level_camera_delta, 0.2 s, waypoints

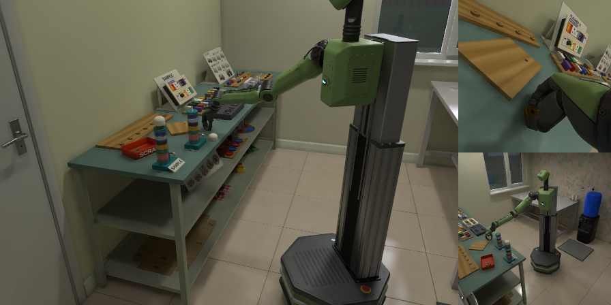R -135 725 1931, 0 100 0, -52 0 86, 24, tips 15 25 124, 24 64 126, 7 64 125, -10 40 61. Base. Camera 741, -1 42 91, 100 2 0

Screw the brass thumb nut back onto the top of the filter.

R499483499500503500485t501510498i499494498m499495498r500501497 B500500500
